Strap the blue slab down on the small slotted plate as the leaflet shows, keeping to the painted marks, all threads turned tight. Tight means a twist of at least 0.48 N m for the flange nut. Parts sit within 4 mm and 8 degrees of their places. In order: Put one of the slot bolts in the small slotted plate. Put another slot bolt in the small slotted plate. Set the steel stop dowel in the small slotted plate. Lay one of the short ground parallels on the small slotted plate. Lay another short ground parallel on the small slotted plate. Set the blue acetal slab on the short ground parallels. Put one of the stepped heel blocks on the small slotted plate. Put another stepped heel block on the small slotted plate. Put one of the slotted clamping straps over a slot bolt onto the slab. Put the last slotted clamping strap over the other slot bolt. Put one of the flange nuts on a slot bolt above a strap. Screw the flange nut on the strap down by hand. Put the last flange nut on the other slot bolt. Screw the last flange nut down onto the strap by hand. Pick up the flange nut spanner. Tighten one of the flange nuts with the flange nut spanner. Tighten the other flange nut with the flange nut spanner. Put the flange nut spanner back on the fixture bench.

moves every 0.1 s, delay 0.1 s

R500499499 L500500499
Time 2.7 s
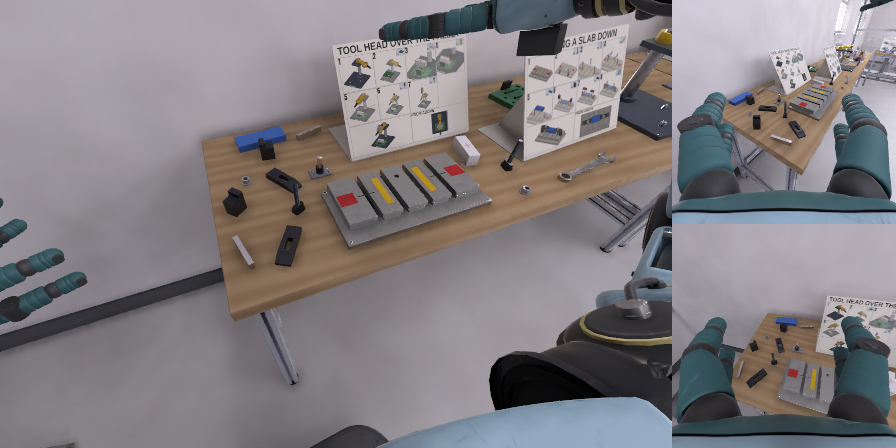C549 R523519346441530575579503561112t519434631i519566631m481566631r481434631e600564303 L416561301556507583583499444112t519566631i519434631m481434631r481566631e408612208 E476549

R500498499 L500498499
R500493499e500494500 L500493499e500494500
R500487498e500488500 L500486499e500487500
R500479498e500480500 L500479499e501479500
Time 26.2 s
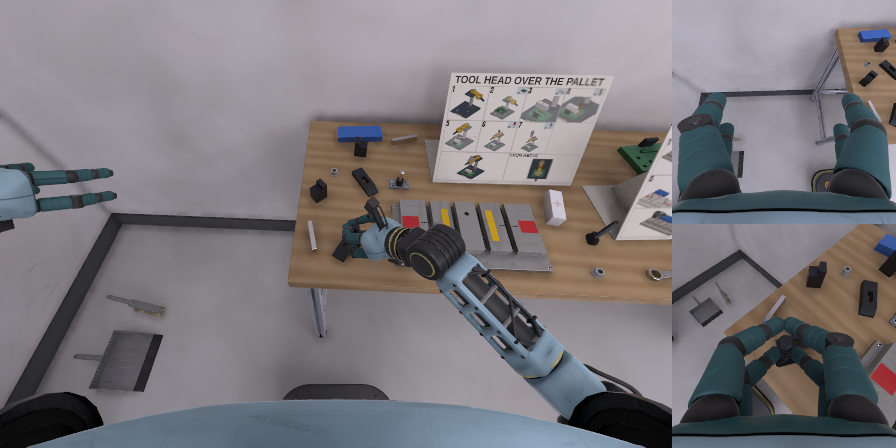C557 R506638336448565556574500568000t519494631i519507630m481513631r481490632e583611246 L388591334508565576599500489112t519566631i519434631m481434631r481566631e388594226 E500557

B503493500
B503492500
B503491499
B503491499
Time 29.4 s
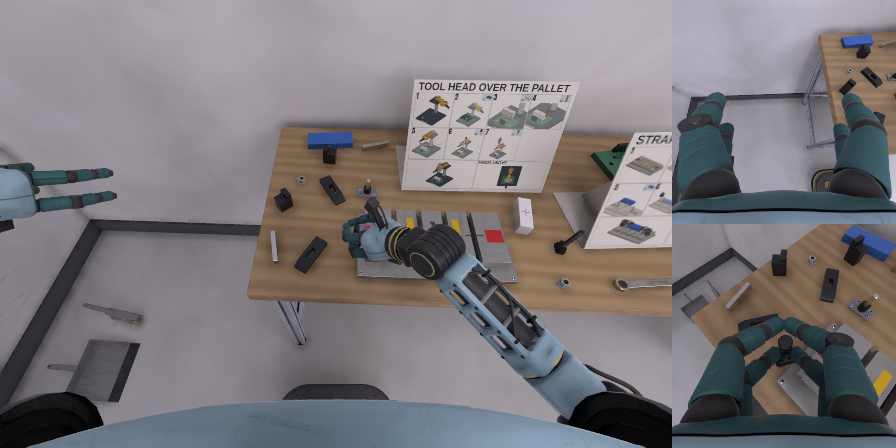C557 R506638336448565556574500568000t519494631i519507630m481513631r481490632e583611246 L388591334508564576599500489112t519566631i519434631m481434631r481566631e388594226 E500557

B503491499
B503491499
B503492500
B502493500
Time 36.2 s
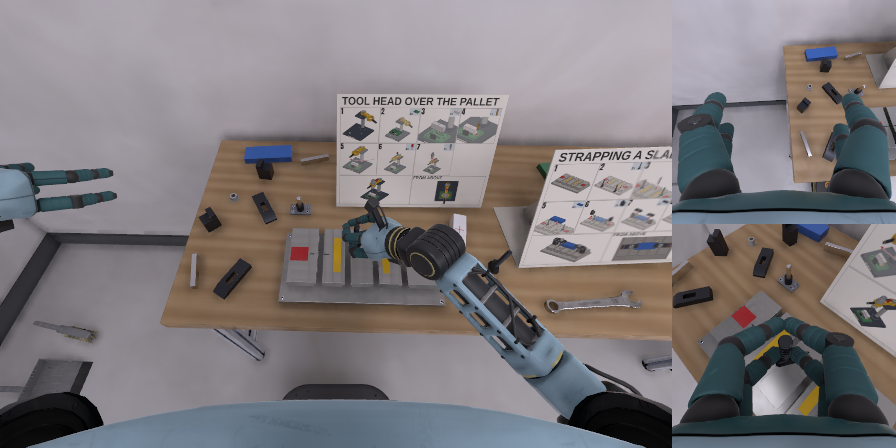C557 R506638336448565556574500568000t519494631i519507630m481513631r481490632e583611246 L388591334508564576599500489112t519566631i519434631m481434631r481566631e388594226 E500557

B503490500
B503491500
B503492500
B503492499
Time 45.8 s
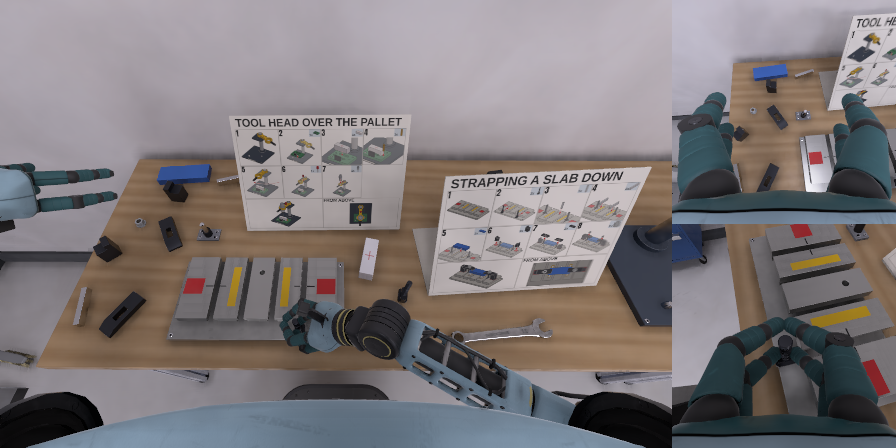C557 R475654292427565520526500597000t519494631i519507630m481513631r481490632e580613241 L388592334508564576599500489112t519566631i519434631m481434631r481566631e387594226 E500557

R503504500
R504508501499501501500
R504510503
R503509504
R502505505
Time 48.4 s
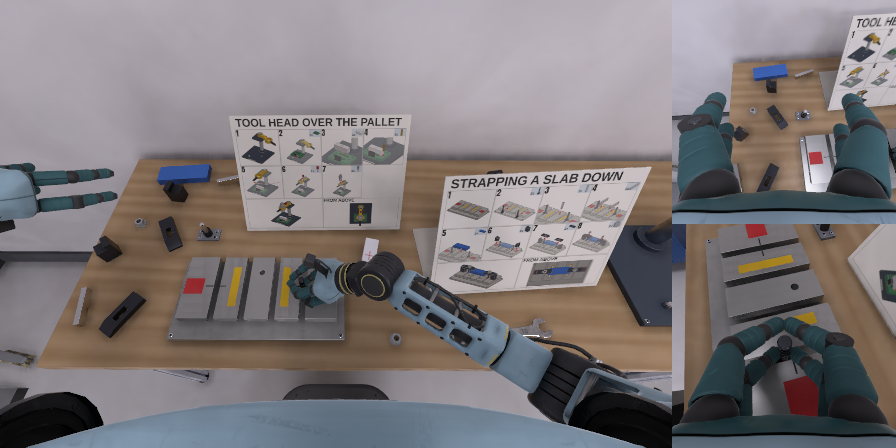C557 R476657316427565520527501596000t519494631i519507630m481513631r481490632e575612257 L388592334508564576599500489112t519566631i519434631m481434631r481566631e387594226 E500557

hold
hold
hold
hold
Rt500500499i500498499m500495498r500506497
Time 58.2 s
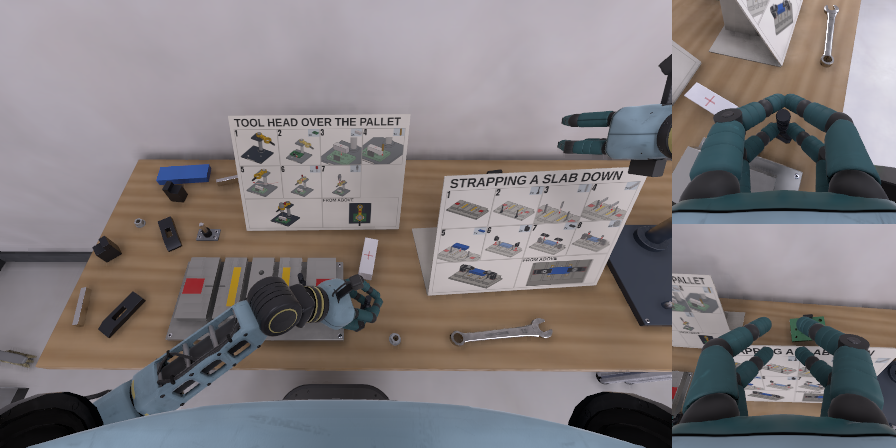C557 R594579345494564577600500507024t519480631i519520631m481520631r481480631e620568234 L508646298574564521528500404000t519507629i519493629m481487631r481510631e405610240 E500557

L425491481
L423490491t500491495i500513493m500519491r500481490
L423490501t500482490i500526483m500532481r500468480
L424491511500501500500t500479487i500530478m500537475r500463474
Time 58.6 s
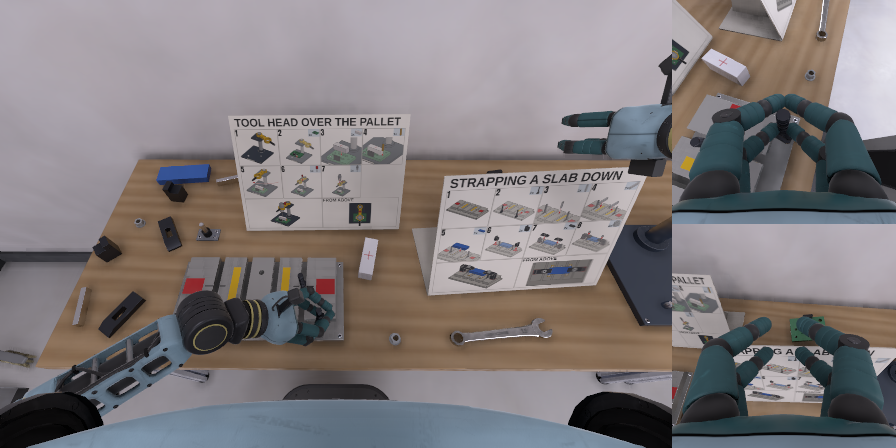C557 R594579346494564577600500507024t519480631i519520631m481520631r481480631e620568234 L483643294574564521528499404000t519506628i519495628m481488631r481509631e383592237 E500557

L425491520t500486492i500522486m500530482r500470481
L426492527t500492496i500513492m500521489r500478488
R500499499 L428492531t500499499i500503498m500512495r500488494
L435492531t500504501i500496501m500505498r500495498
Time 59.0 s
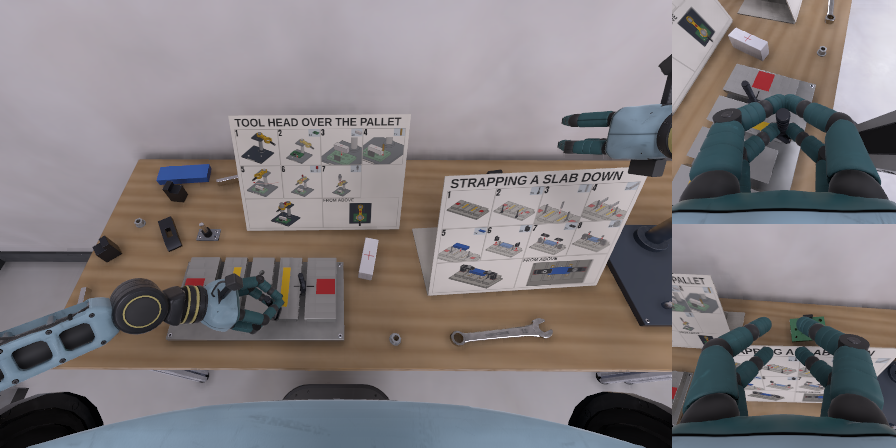C557 R594579346494564577600500507024t519480631i519520631m481520631r481480631e620568234 L460640301574564520527499404000t519506628i519495628m481488631r481509631e371569243 E500557

L443492527
L456493521t500502501i500497501
L468495515t500492496i500512494m500519491r500481490
L481497509t500482490i500526484m500532481r500468480
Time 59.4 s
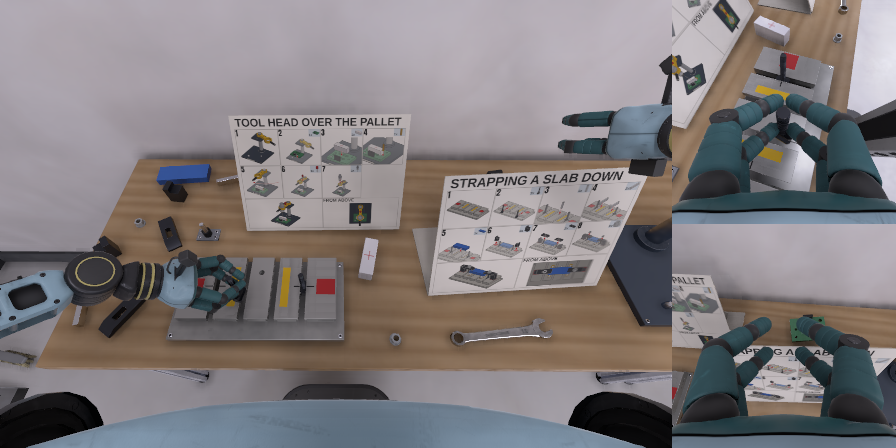C557 R594578345494564577600500507024t519480631i519520631m481520631r481480631e620568234 L444638309574564520527499404000t519508628i519494628m481488631r481510631e369560245 E500557

Lt500479488i500529479m500537475r500463474
Lt500486492i500521486m500530482r500470481
Lt500493496i500512493m500521489r500479488
Lt500499500i500503499m500512495r500488495
Lt500504502i500495502m500505498r500495498
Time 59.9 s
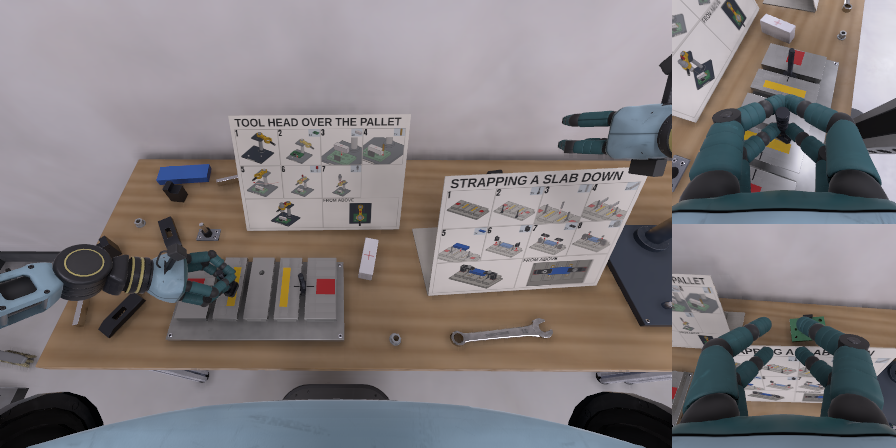C557 R594579345494564577600500507024t519480631i519520631m481520631r481480631e620568234 L442638310574564521527499404000t519506628i519496627m481488631r481509631e368560245 E500557

Li500495502r500495498
hold
Lt500492496i500512494m500519491r500481491
Lt500482490i500526483m500531481r500469480
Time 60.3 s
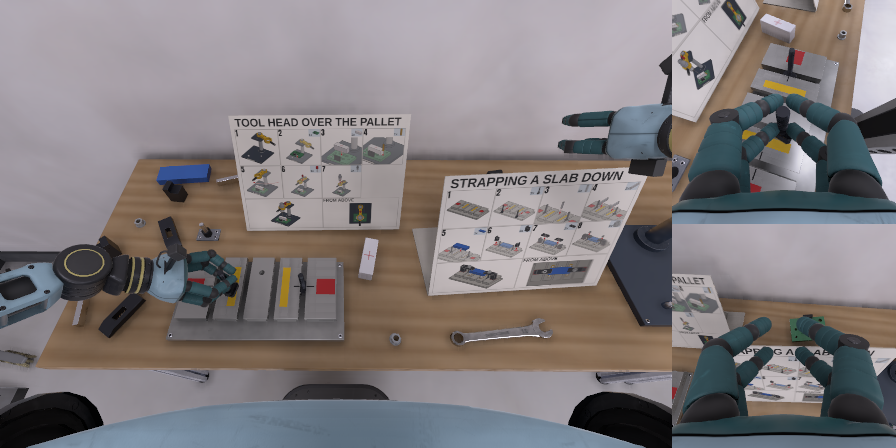C557 R594579345494564577600500507024t519480631i519520631m481520631r481480631e620567234 L442638310574564521527499404002t519509629i519491629m481488631r481510631e368560245 E500557

Lt500479488i500529479m500537475r500463474
Lt500486492i500520486m500530482r500471481
Lt500493496i500511493m500521489r500479488
Lt500499500i500502499m500512495r500488494
Lt500505502i500495502m500504498r500495498
Li500495502r500495498
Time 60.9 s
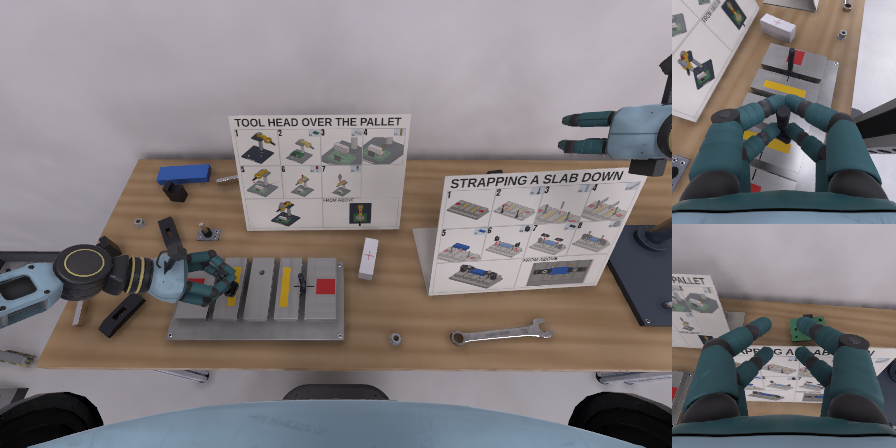C557 R594579345494564577600500507024t519480631i519520631m481520631r481480631e620567234 L442638310574564521527499404000t519508628i519494628m481488631r481510631e368560245 E500557

Lm500505498 B499500500
Lt500492497i500511495m500518492r500483492 B498501500
L500499498t500482491i500525485m500531483r500470482 B497503500
Lt500478487i500530478m500537475r500464474 B496504500
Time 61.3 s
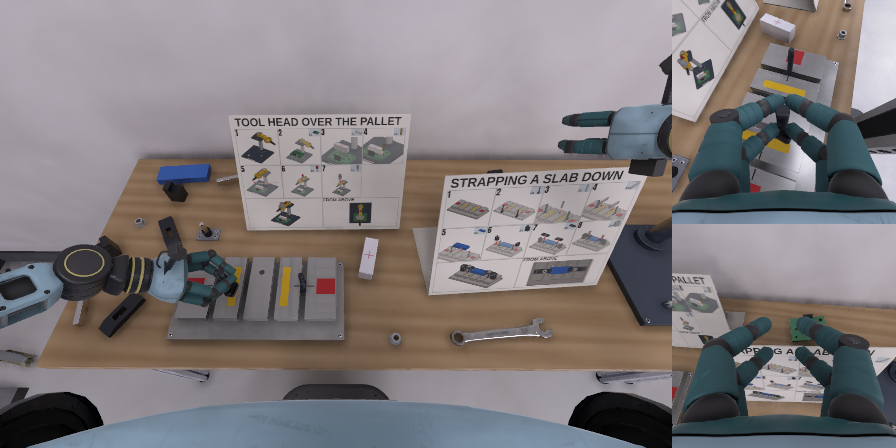C557 R594579345494564577600500507024t519480631i519520631m481520631r481480631e620568234 L442638310574564521527499404000t519506628i519495627m481489631r481509631e368560245 E500557

Lt500485492i500522486m500530482r500470481 B494504500
Lt500492496i500513493m500522489r500478488 B493505500
Lt500499500i500501499m500505497r500494496 B493506500
Lt500505502i500493503m500497501r500502500 B493506500
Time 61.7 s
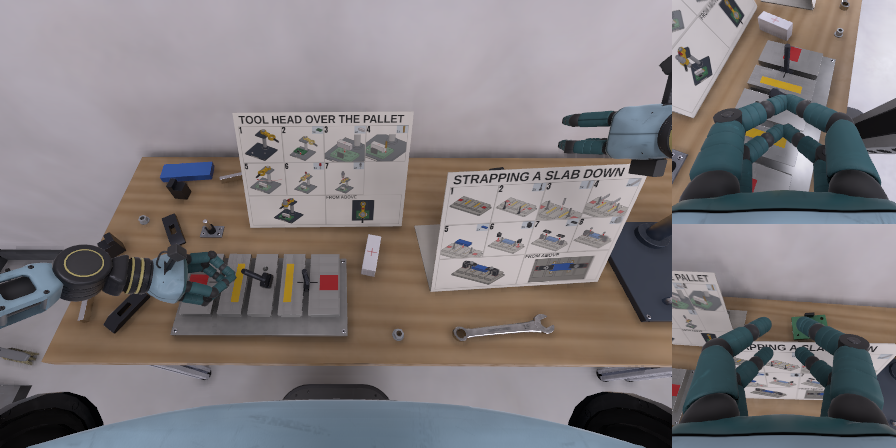C557 R594578345494564577600500507024t519480631i519520631m481520631r481480631e620568234 L442638310574564521527499404000t519506628i519497626m481494629r481504629e368559245 E500557

Lt500507503i500489505m500498502r500502502 B492506500
Li500490504m500499502 B491507500
Li500494502 B491507500
Lt500500501i500499501m500502501 B492507500
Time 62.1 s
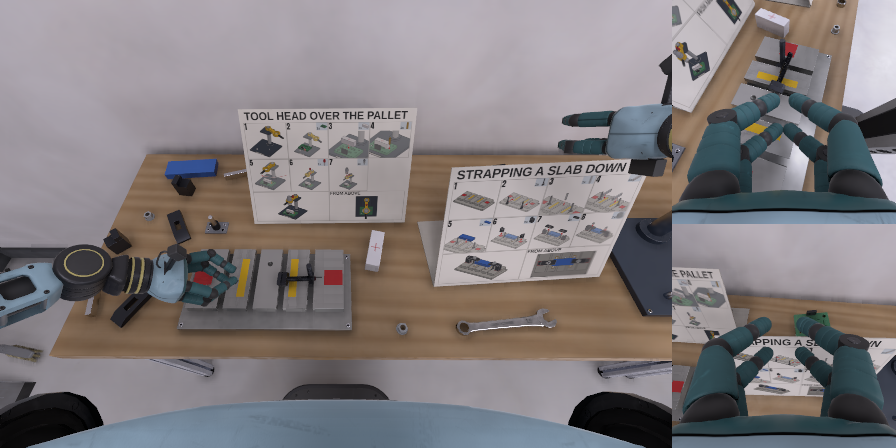C557 R594579345494564577600500507024t519480631i519520631m481520631r481480631e620568234 L442638310574564521527499404010t519513631i519487631m481491631r481507631e368559245 E500557

Lt500498500m500503500r500498500 B492506500
Lt500501500i500499501m500503500 B492506500
Lt500493496i500511495m500513493r500487493 B492506500
Lt500497500i500502500m500503500r500498500 B493506500
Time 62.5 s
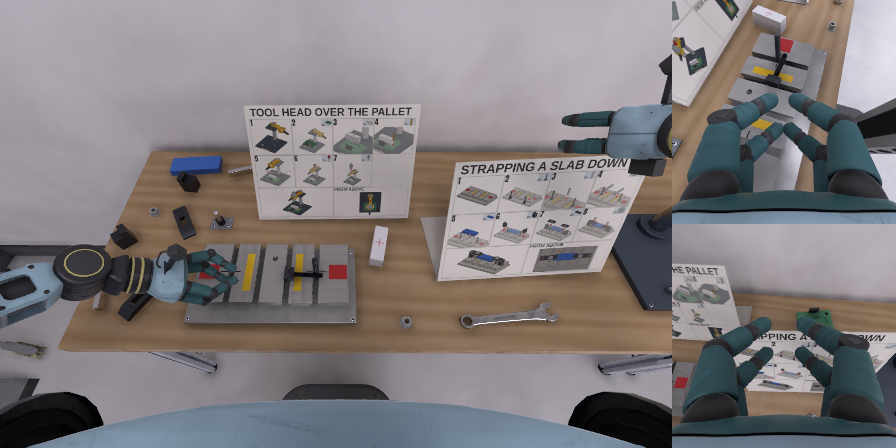C557 R594579346494564577600500507024t519480631i519520631m481520631r481480631e620567234 L442638310574564521527499404006t519511630i519488630m481493631r481506631e368559245 E500557

Li500502501m500502500r500499500 B494505500
Lt500500502i500500502 B495504500
Lt500497500i500502500 B496503500
Lt500496500i500504500
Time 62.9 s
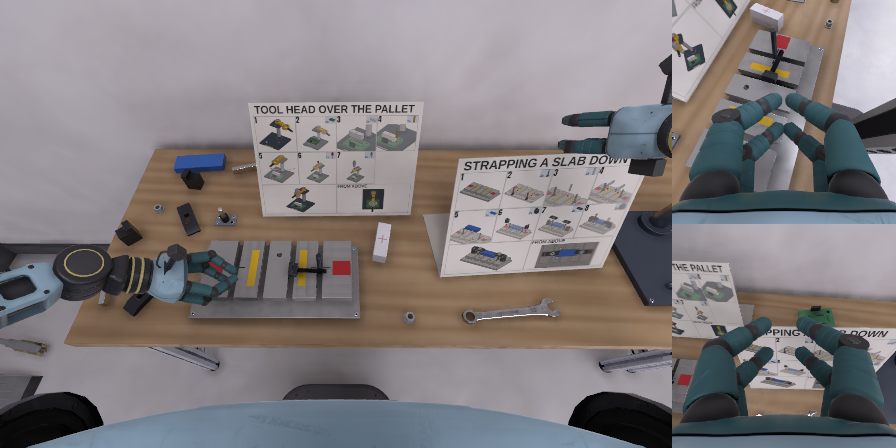C557 R594578346494564577600500507024t519480631i519520631m481520631r481480631e620567235 L442638310574564521527499404001t519508631i519491631m481493632r481507632e369559245 E500557

Lm500503499r500497499 B499501500
Lt500490494i500516492m500519490r500481490 B498502500
Lt500481488i500529481m500532479r500469479 B492506501
Lt500482489m500530480r500470480 B485512501
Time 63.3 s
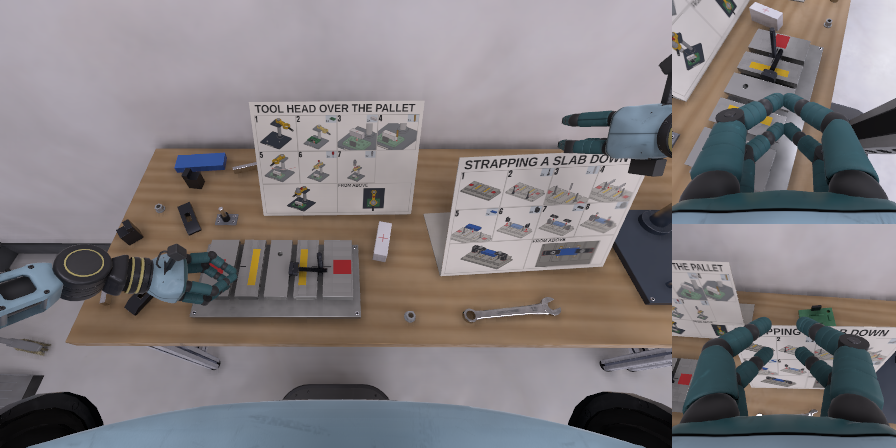C557 R594579345494564576600501507024t519480631i519520631m481520631r481480631e619567233 L441638310574564520527499404000t519504630i519494630m481495631r481505631e368559244 E500557

Lt500489494i500518490m500520488r500480488 B483513500
Lt500496498i500508496m500510494r500490494 B489509500
Lt500501500i500501499m500504498r500496498
R503503505499500500500 Lm500504498r500496498
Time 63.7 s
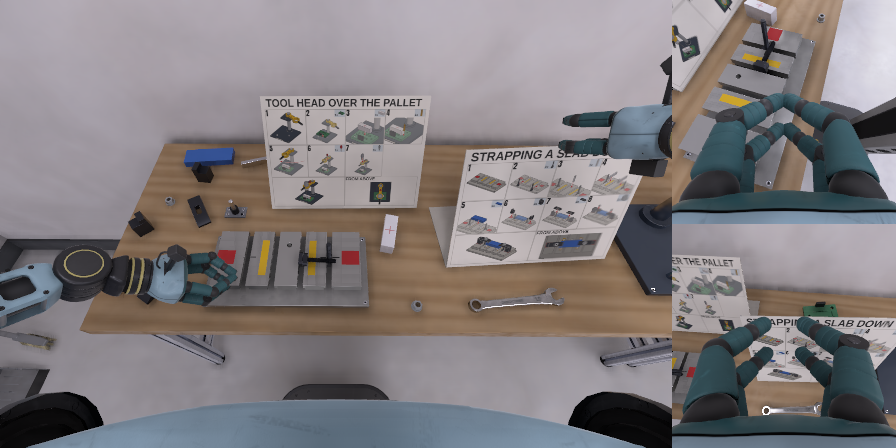C557 R595577346495564577600500507024t519480631i519520631m481520631r481480631e622568237 L442638311574564521527500404000t519506630i519493630m481494631r481506631e370560247 E500557

Lm500504498r500496498
R503502502
hold
Lr500496498
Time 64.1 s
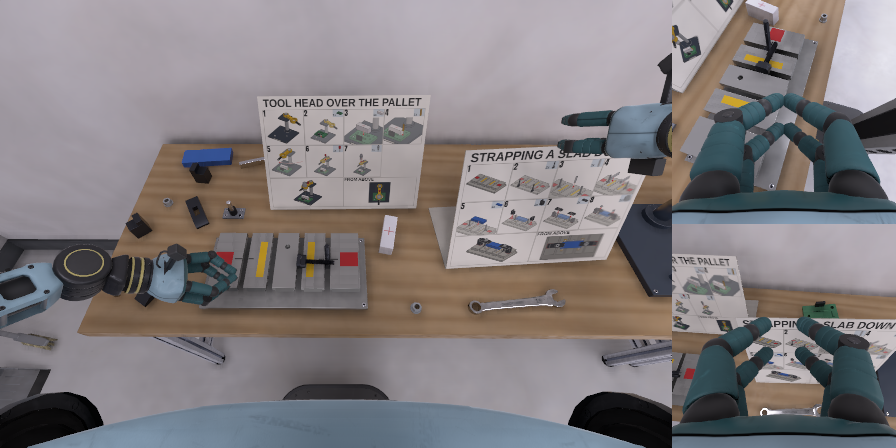C557 R594579345494564576600500507024t519480631i519520631m481520631r481480631e620567234 L442638310574564520527499404000t519506630i519493630m481494631r481506631e368559244 E500557

Lm500504498
hold
hold
hold
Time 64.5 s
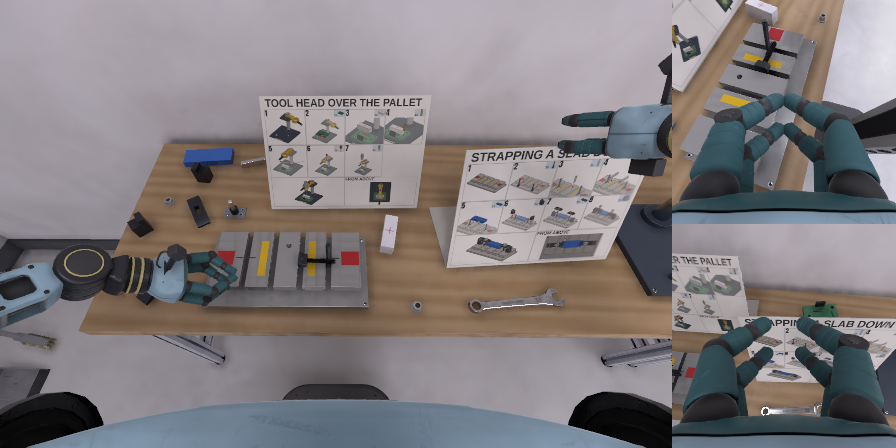C557 R594579346494564576600500507024t519480631i519520631m481520631r481480631e620567234 L442638310574564521527499404000t519506630i519493630m481494631r481506631e368559245 E500557

hold
Lr500497498
Li500503499m500503498
L500500499500497500500
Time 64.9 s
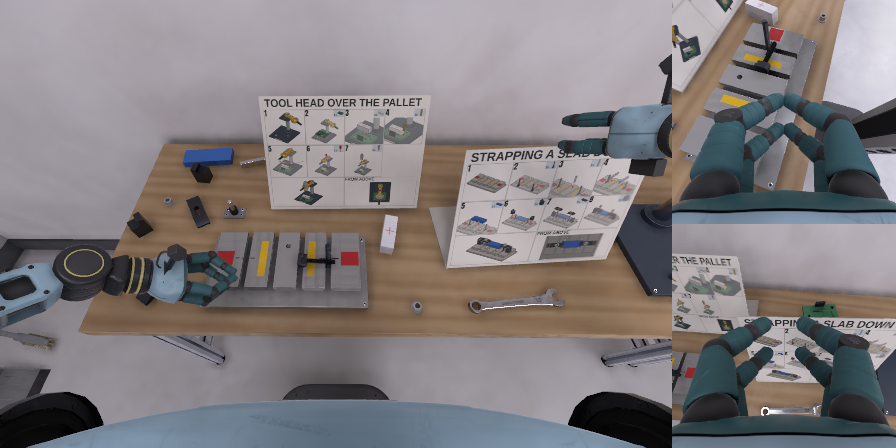C557 R594579345494564576600500507024t519480631i519520631m481520631r481480631e620567234 L442638310574564521527499404000t519506630i519493630m481494631r481507631e368559245 E500557

L500502499500493500500t500498499
L501508498500487500500
L501516497500483500500
L500527497500484500500
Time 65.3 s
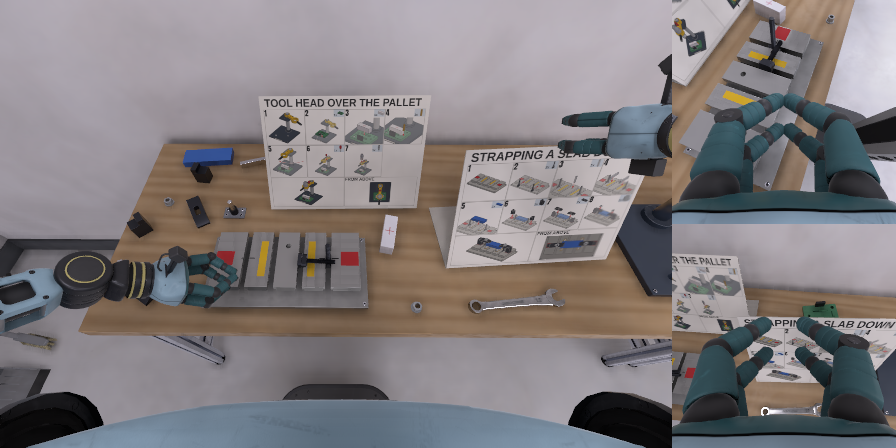C557 R594579345494564576600500507024t519480631i519520631m481520631r481480631e620567234 L442640310571564529538499408000t519506630i519493630m481493630r481507630e368558245 E500557

L500536497500489500500
L500536499500494500500
L501532499
L501521499
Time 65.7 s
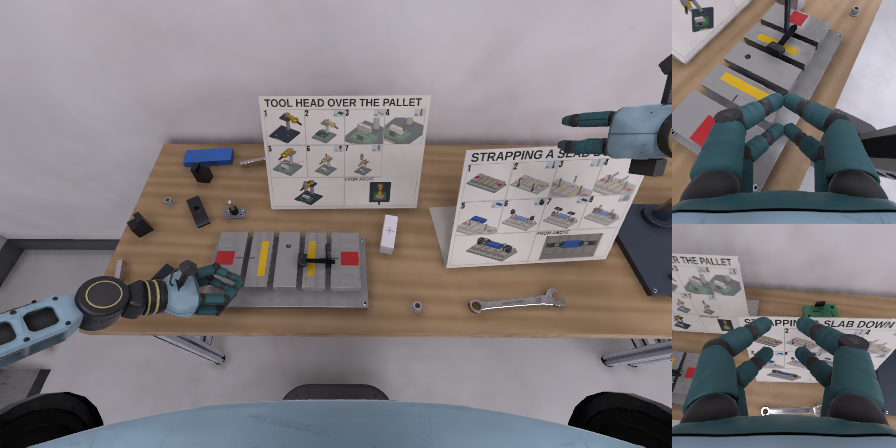C557 R594579346494564576600500507024t519480631i519520631m481520631r481480631e620567235 L442651310568564536547499412000t519506630i519493630m481493630r481507630e371569241 E500557

hold
hold
hold
hold
L504497501499502503500t500499500i500501499m500501499r500499499
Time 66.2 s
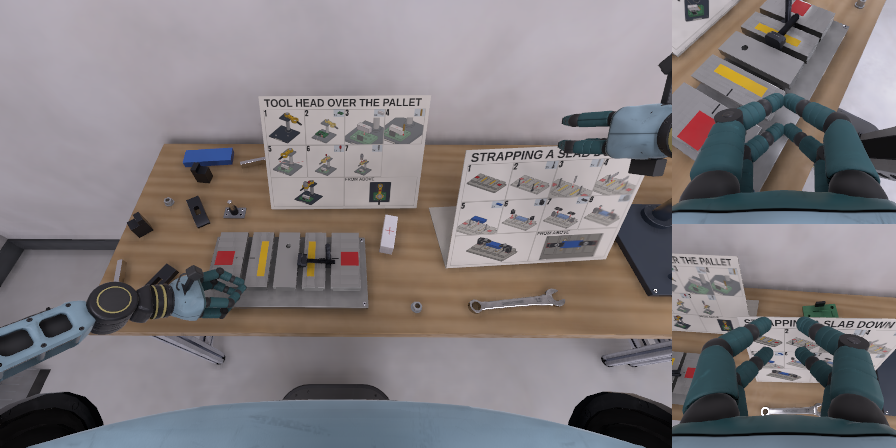C557 R594579345494564576600500507024t519480631i519520631m481520631r481480631e620567234 L442654310568564536547499412000t519506630i519493630m481493630r481507630e371572240 E500557

L510495504499504506500t500510502i500491501m500490501r500510501
L518491509498507511500t500521501i500479501m500476501r500524501
L525488513497510515500t500525501i500476501m500473501r500527501
L533484519495513521500m500481500r500519500
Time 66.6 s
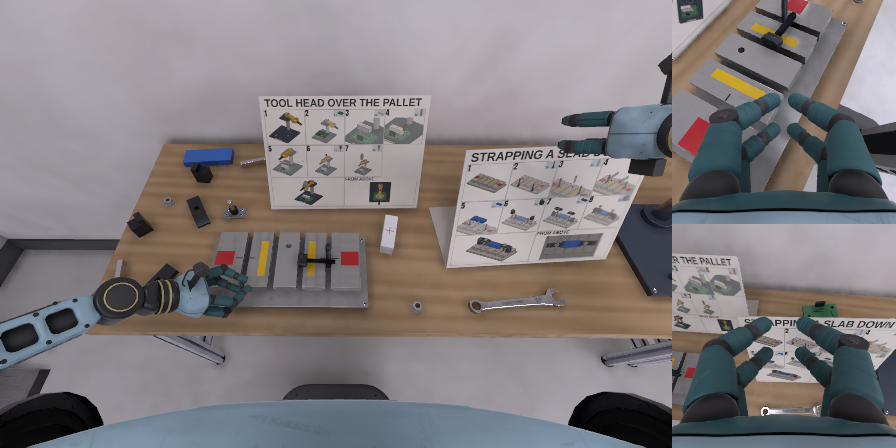C557 R594579346494564576600500507024t519480631i519520631m481520631r481480631e620567235 L446653312565569531542501409024t519521632i519480632m481479632r481521632e372572245 E500557

L538482524495514526500t500508499m500491499
L541480528495515529500r500503499
L543479529495515530500m500500499
L545478529494516530500m500501500r500499500
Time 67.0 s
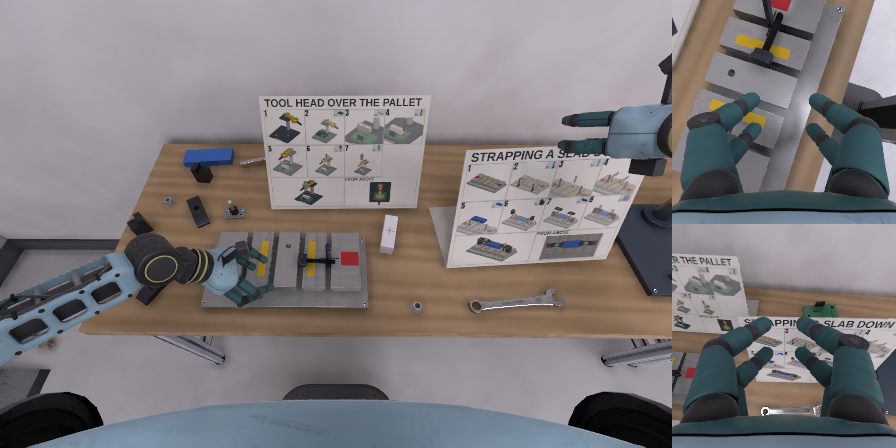C557 R594579345495564576600500507024t519480631i519520631m481520631r481480631e620567235 L458648319548586517526505404049t519533631i519468632m481466631r481534631e381587258 E500557

L547478528494517530500t500499500
L547479526494517529500
L545482524494517528500
L538495519495514524500i500501499m500501500r500499500
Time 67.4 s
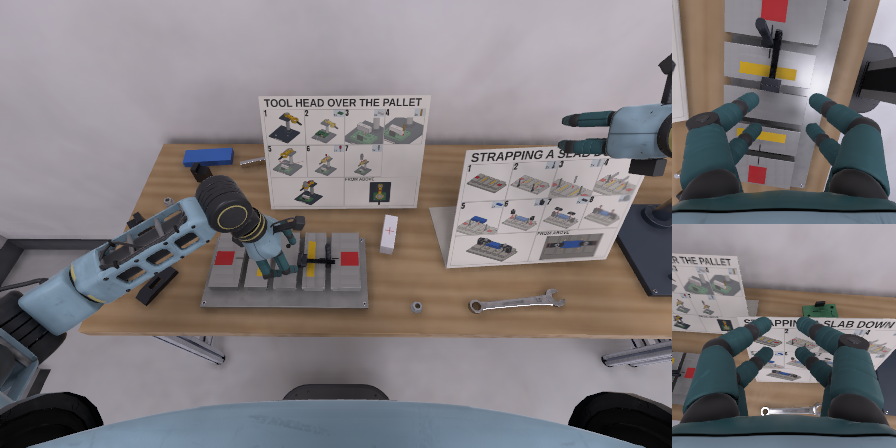C557 R594579345495564576600500507024t519480631i519520631m481520631r481480631e620567234 L472642327520598505506504400049t519532631i519467632m481467631r481533631e404594281 E500557

L528510513497511518500
L516520507498507511500
L507522502
L501515500e506500502
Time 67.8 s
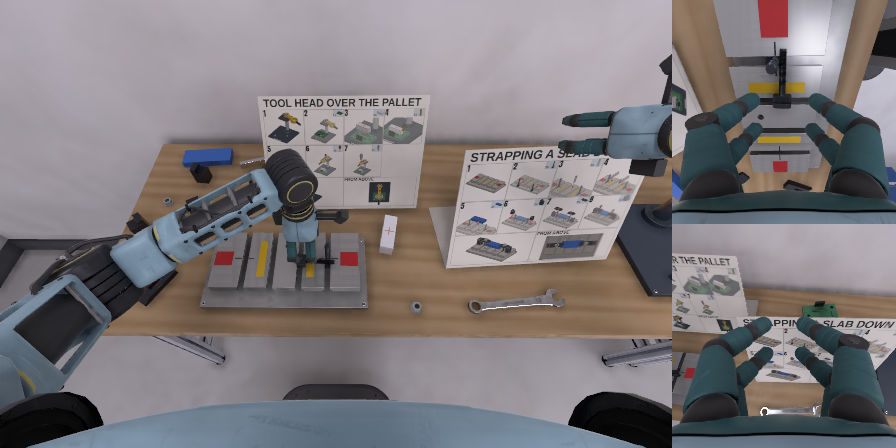C557 R594579345494564576600500507024t519480631i519520631m481520631r481480631e619567234 L481644332500600500494500400047t519532631i519468631m481468631r481533631e417594289 E500557

L500508499
hold
hold
hold
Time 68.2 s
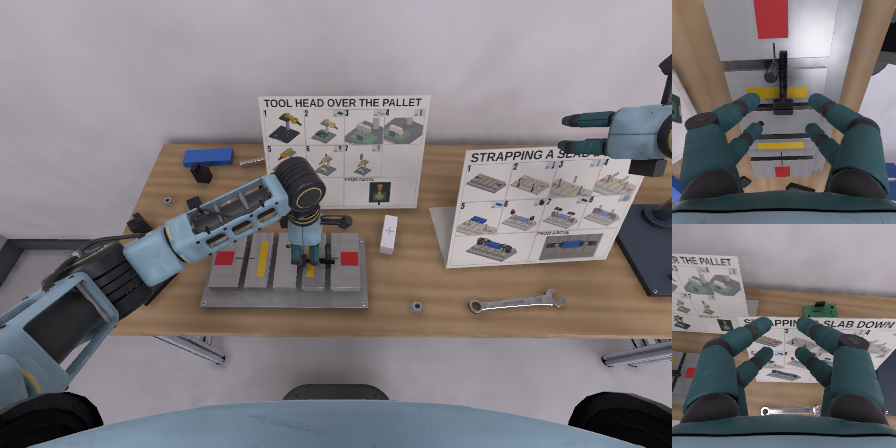C557 R594579345494564576600500507024t519480631i519520631m481520631r481480631e620567234 L481648332499600500493500400047t519532631i519468631m481468631r481533631e418593290 E500557

hold
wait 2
L498500499
hold
hold
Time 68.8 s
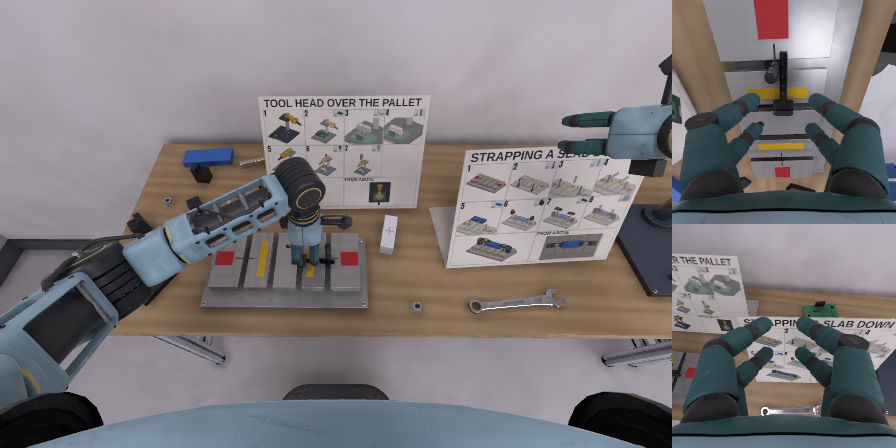C557 R594579345494564576600500507024t519480631i519520631m481520631r481480631e620567234 L481648332499600500494500400047t519532631i519468631m481468631r481533631e418593290 E500557

hold
L499506499501499500500
L499514499501499499500
L499523499
L499528499500499499500
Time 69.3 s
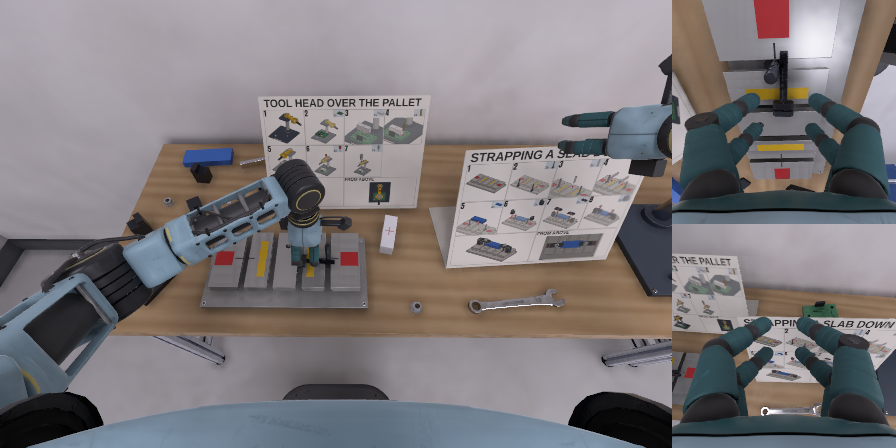C557 R594579345494564576600500507024t519480631i519520631m481520631r481480631e620567234 L481650332500600500494500400047t519532631i519468631m481468631r481533631e418595289 E500557

L499528499
L499525499
L499520499
L499516499
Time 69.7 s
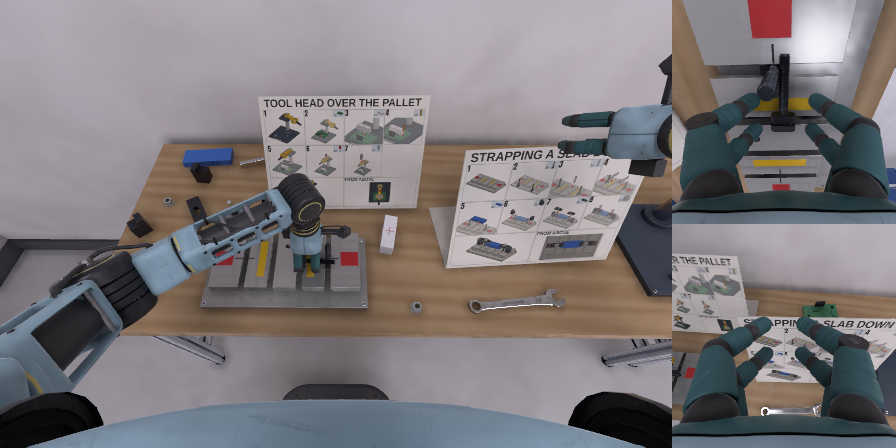C557 R594579345494564576600500507024t519480631i519520631m481520631r481480631e620567234 L481659332500600500495500400047t519532631i519468631m481468631r481533631e419597287 E500557

L499510499
hold
hold
hold
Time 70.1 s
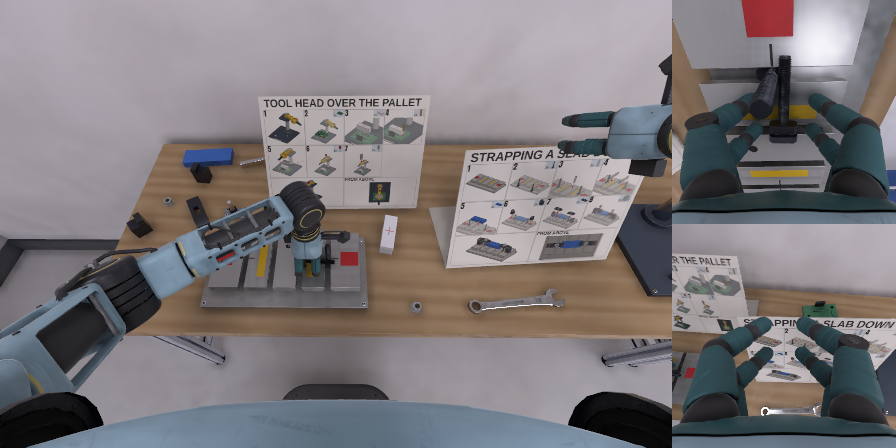C557 R594579345494564576600500507024t519480631i519520631m481520631r481480631e620567234 L481662332500600500495500400047t519532631i519468631m481468631r481532631e420597287 E500557

hold
hold
L499499499
Lr500499500
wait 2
Lt500495500i500505500m500505500r500495500
hold
Lt500495500m500505500r500495500
Lt500496500i500504500m500505500r500495500
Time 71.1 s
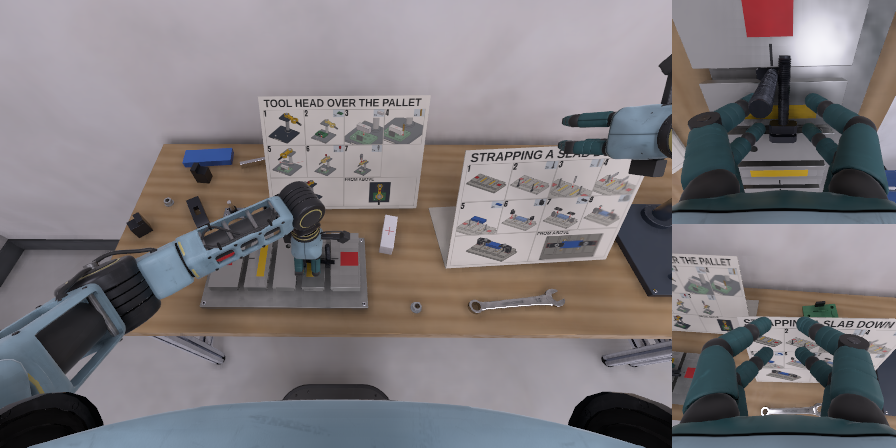C557 R594579345494564576600500507024t519480631i519520631m481520631r481480631e620567234 L481662332500600500495500400039t519527631i519472631m481472631r481528631e420597287 E500557

Lt500496500i500504500m500505500r500495500
Lt500496500i500504500m500505500r500495500
Lt500496500i500504500m500505500r500495500
Lt500496500i500504500m500501500r500495500
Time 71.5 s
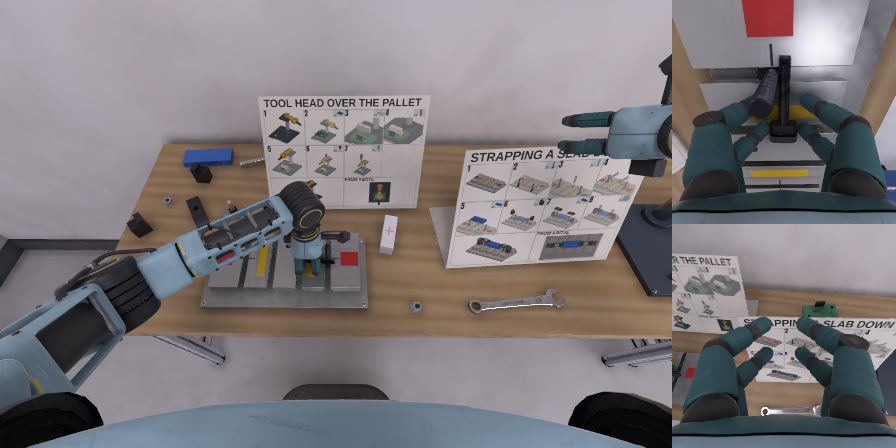C557 R594579345494564576600500507024t519480631i519520631m481520631r481480631e620567234 L481662332500600500495500400029t519522631i519477631m481477631r481523631e420597287 E500557

Lt500496501i500504501r500499500
Lt500496501i500504501
Lt500495500i500504500r500500499
Lt500494500i500506500
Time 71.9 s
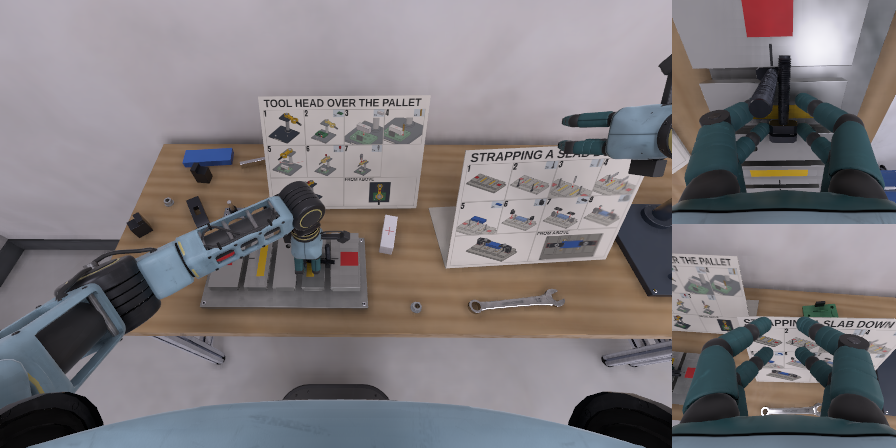C557 R594579345494564576600500507024t519480631i519520631m481520631r481480631e620567234 L481662332500600500495500400020t519517632i519481631m481476631r481523631e420597287 E500557

Lt500494500i500506500
Lt500494500i500505500
Lt500494500i500505500r500500501
Lt500499500i500506500
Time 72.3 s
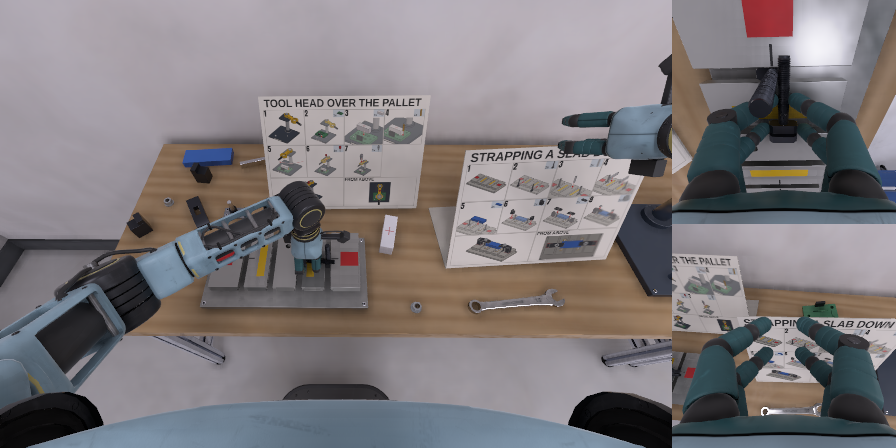C557 R594579345494564576600500507024t519480631i519520631m481520631r481480631e620567234 L481662332500600500495500400008t519511632i519487631m481476631r481523631e420597287 E500557

Lt500495497i500507497m500508498r500494498
Lt500485492i500521489m500523492r500478492
Lt500476486i500532479m500535483r500466483
Lt500474484i500535475m500538479r500463479
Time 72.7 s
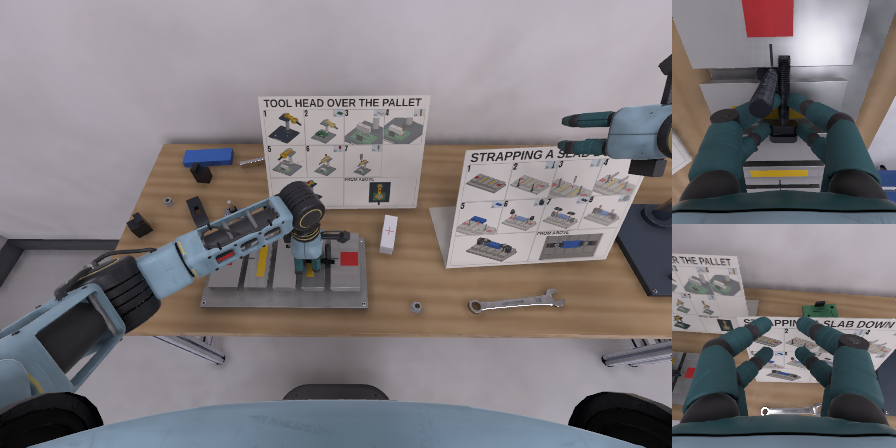C557 R594579345494564576600500507024t519480631i519520631m481520631r481480631e620567234 L481662332500600500495500400004t519510630i519490631m481479631r481521631e420597287 E500557

Lt500475485i500534476r500464480
Lt500476486
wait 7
Lt500487494i500519490m500521492r500480492
Lt499500500i500499500m500499500r500499500
L499500499501500501500t500502500i500498500m500498500r500502500
L500499499501500503500t500501500m500499500r500501500
L500499499501500506500
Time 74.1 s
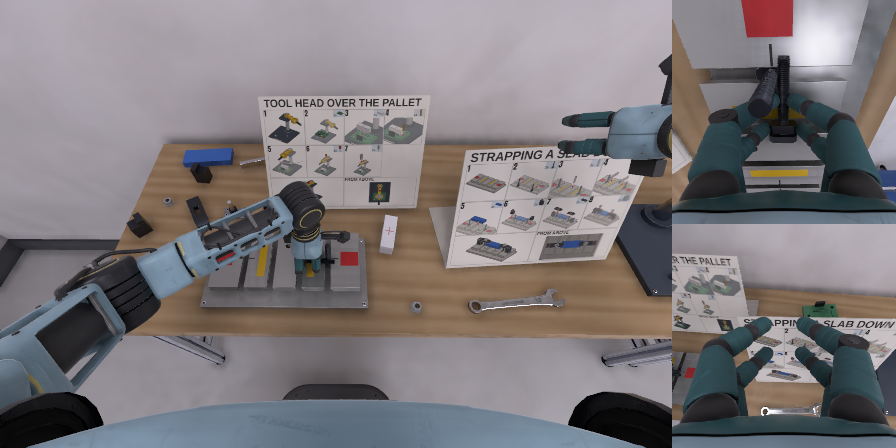C557 R594579345494564576600500507024t519480631i519520631m481520631r481480631e620567234 L481662332500600500495500400008t518511631i519487631m481476631r481522631e420597287 E500557

L500499499500500508500i500501500
L500498499500500509500m500501500
L501498499500500509500t500499499
L500498499500500508500i500502499m500502499
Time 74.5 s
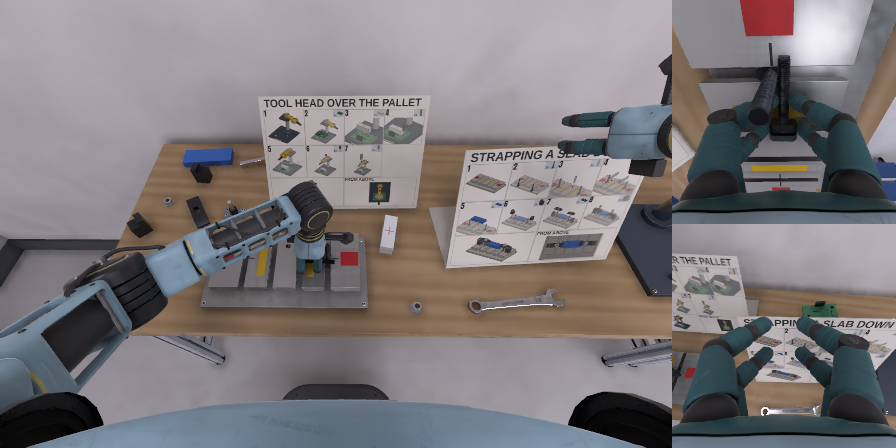C557 R594579345494564576600500507024t519480631i519520631m481520631r481480631e620567234 L481662332491600501495500400008t518512631i519487631m481476631r481523631e424597289 E500557

L500499499500500506500
L500499499500500504500t500498500m500501500r500498500
Lr500495500
Lr500493500
